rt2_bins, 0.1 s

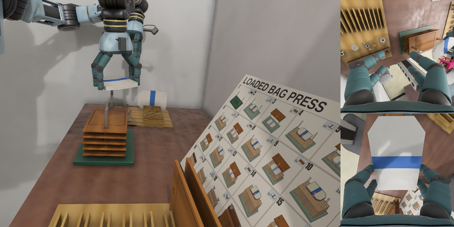R 432 74 213, 6 10 -99, 87 48 10, 89, tips 19 -53 132, 19 52 132, -19 52 132, -19 -53 132. L 448 358 265, -4 -38 -93, -10 -92 38, 50, tips 19 33 131, 19 -33 131, -19 -33 131, -19 33 131. Base. Camera 517 -639 333, 10 96 -27, 99 -7 10

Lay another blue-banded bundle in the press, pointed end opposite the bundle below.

0 124 128 118 124 131 113 85 128 128 128 128 128 128 128 128 128 128 128 128 128 128 128 128 128 128 141 128 128 128 128 128 128 128 128 128 128 128 128 128 128 128
